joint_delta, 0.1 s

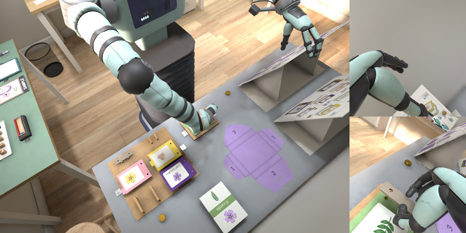R joints 89 16 -133 70 12 39 64, 385 18 40, -29 6 -95, -6 99 8, 9, tips 15 23 91, 15 53 92, 5 37 54. L joints 45 57 -21 125 63 -93 75, 525 210 390, 43 -6 -90, -89 14 -43, 81, tips 13 10 103, 18 -89 104, 3 -89 105. Torso joints 311. Base. Camera 714 -304 819, -45 22 -86, 57 82 -9

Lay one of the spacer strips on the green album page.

R480504524491485497482496t500501499i501495497m500500500 L498500500500498502499500 T501 B500500500
